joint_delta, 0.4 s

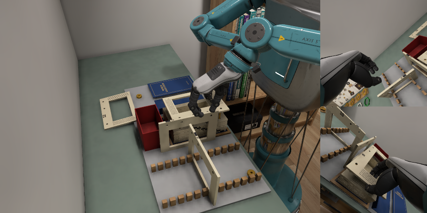R joints 61 19 -91 126 18 -105 97, 356 -14 128, 5 3 -100, 100 0 5, 28, tips 16 25 124, 24 68 126, 6 68 126. L joints 112 54 -102 111 69 -69 62, 521 236 312, 0 0 -100, -100 1 0, 20, tips 15 -29 125, 23 -64 125, 7 -64 125. Torso joints 398. Base. Camera 756 698 748, -18 -75 -64, -96 28 -5

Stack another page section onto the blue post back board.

R502501486494494511509485t502519495i499489497m499489496 Lt500501500i500500500m500500500
